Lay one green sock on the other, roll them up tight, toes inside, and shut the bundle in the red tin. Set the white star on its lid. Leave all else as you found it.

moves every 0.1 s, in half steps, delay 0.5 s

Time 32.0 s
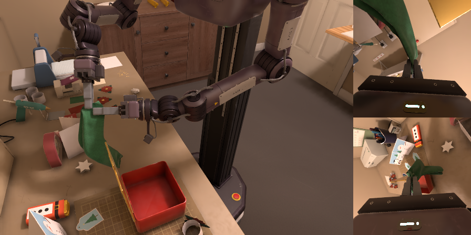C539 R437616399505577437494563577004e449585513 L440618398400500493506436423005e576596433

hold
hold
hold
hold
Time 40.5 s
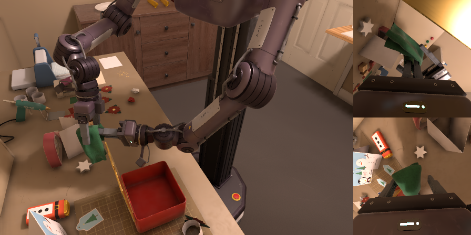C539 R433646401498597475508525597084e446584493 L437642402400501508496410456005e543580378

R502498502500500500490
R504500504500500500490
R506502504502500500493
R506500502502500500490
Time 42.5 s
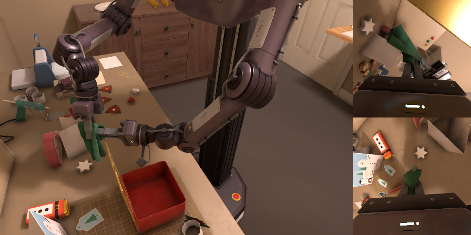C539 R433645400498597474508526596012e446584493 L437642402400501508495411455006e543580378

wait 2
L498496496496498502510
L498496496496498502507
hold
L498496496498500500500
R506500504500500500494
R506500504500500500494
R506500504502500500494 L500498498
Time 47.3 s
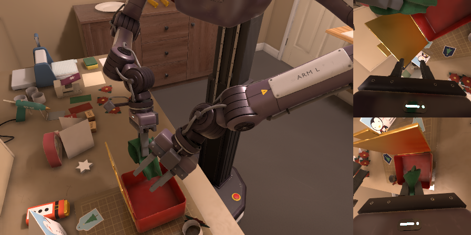C539 R477642379504592460460538583010e454588483 L480630346433571479572555457044e591540351

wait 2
R498502502
R496516500498496502500
R492534496498492506500
R490558490498486510500 L500498502
R485578487497484512500e485486479
R489582482496486510500e493488470
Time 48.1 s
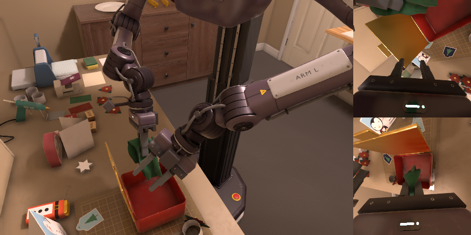C539 R477642379504592460460538583010e454588483 L480630347433571479572555457044e591540351

R495578480498490508500e508494464
R509568476498494504500e524498455
R519558471498496502500e534498450
R525548467e540496446
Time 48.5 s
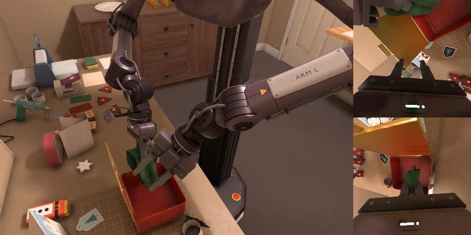C539 R475653377502592460452536580010e453586482 L480630347433571479572555457044e591540351

R526540465e546492442
R526532465e548488442
R525526467
R519518475
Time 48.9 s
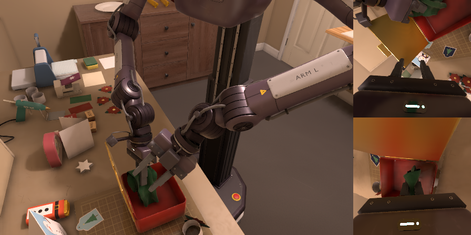C539 R475670372501591459446535577010e454585475 L480630346433571479572555457044e591540351

R513510485500500500540
R506502498500500500540
R500496504500500500540
R496496506500500500540
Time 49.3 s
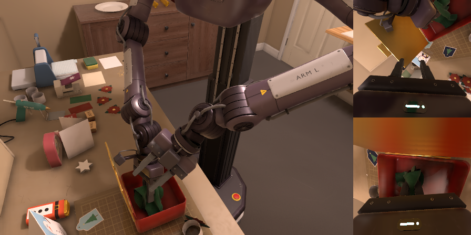C539 R481679363501591459445535576010e464583463 L480630346433571479572555457044e591540351

R498494504500500500531
R500492506
hold
hold
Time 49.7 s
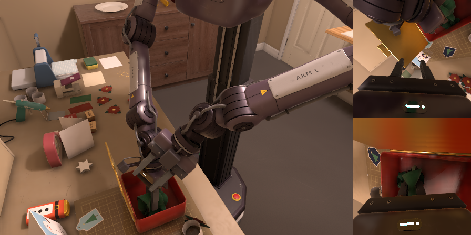C539 R483681360501591459446535577024e470581457 L480630347433571479572555457044e591540351

hold
hold
hold
R500486506
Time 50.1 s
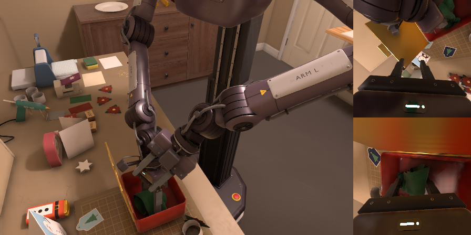C539 R483680360500591459446534577062e469582458 L480630346433571479572555457044e591540351

R498472510
R495456518500500502500
R491442528504502508500
R484432545515504515500e469500523
R473428561525504521532
R463436578525506519500
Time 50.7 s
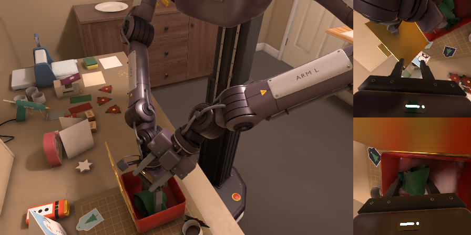C539 R483679361500591459446534577062e468582459 L480630346433571479572555457044e591540351

R462454594517506513500
R459478606504508510500
R457496610494508506500e446502602 L496494506502496500500
R454508604490508504500e434484599 L483486517514482497500e478498491
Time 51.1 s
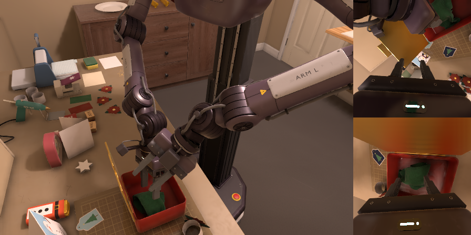C539 R481667367494593464445527579062e460584466 L480630347433571479572555457044e591540351

R448512590490508504500e440472585 L469478525526468495500
R428522555496508504500e458474550 L463476530532460493500
R409532522504508506500e476482511 L463476530532458493500
R398538500510508508500e489490482 L463476528530458493500
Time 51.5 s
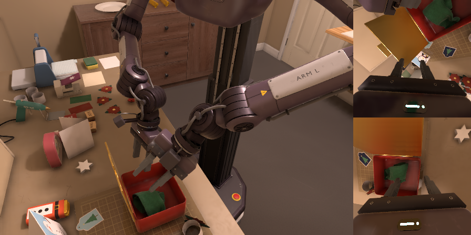C539 R473657386483595475447512584072e455587481 L480631346433571480572555457044e591540351

R393540491512508507500e495494466 L465476530530456493500
R391538489512510507500e496494454 L465474532530454493500
R398534492512508505500 L467474529526458493500
R422526493508506504500 L481484521516474495500
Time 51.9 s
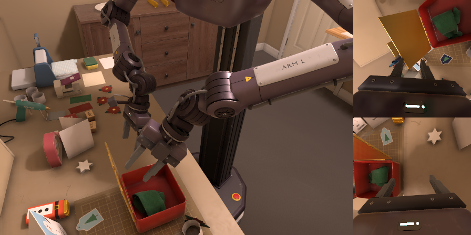C539 R457661405477593471452515587094e442582499 L473626352441578479581558488044e581541348

R450516496504504502500
R478506499502502502500 L504498502
hold
L502498502
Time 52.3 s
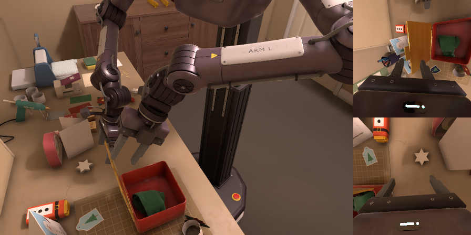C539 R436669403471594481457505590094e441580493 L466622357451585479582553523044e570543347

hold
L502500504502496500500
L514506509508486500500
L529516515516470499500
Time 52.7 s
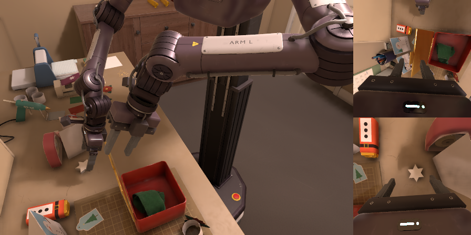C539 R423673402469594486460500592094e441580487 L463620360455587480579549536044e564543348

L549526524528450499500
L563540531538432498540
L555556526538422494540
L539570518538420490540e483536515
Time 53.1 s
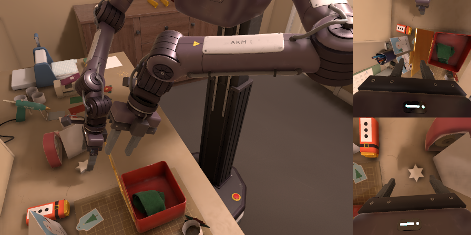C539 R424673402468594486460500592094e441580487 L464620360456587480579549537044e564544348

L524584509535418486540e467538517
L516594503531418483540
L510602502527420481528
L508602502521424481500
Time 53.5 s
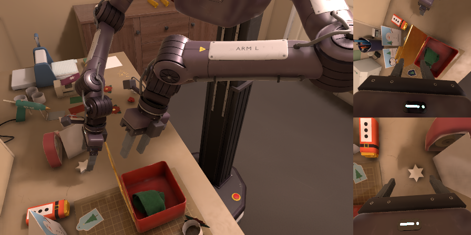C539 R424673402468594486460500592094e441580487 L473626364463591483559537572044e568548349

L508584502513440483500
L506558502508460490500
L504528500504480496500
L502506500502494498500
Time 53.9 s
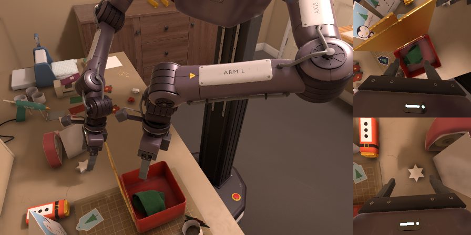C539 R424673402468594486460500592094e441579487 L480644366481598491506510599073e563557353

hold
hold
R500498502
hold
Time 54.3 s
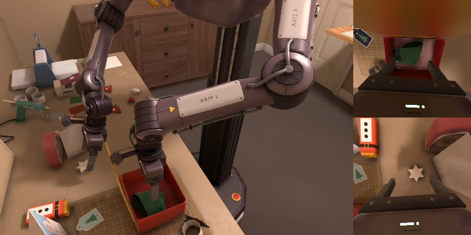C539 R423673402469594486460500592094e441579487 L481663366496600498461500592087e553567361

L502498500
hold
L502498500
hold
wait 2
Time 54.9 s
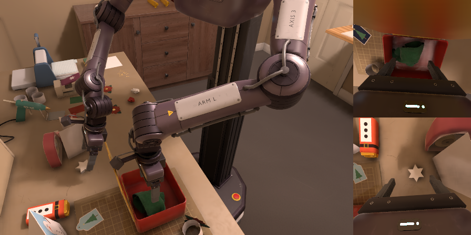C539 R423673402468594486460500592094e441579487 L481664366497600499459500591087e552567361

L502514502
L502532502
L502550502
L502562502
L502562502
L500550502
L502534502
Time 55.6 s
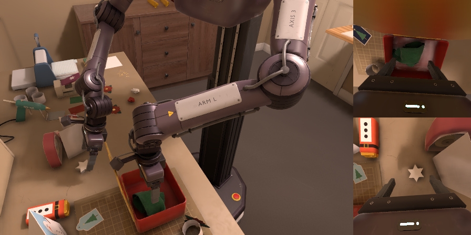C539 R423673402468594486460500592094e441579487 L481666366497600499459500591087e552567362

L502518502
L502506500
hold
hold
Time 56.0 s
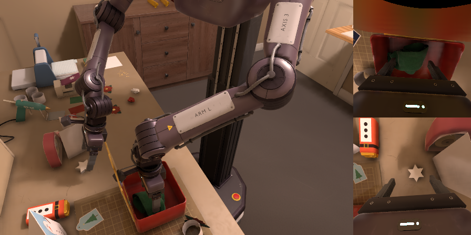C539 R423673402468594486460500592094e441579487 L481678365498600499459500591087e549572366

L500498502498500500460
L500498502498500500460
L502498502500500500460
hold
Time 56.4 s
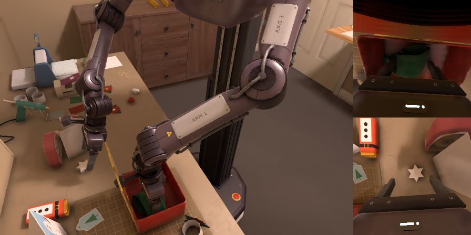C539 R423673402468594486460500592094e441579487 L481684366497600499459500591087e547573369

hold
L502498502500500500460
L500498502500500500490
L500498502500500502490
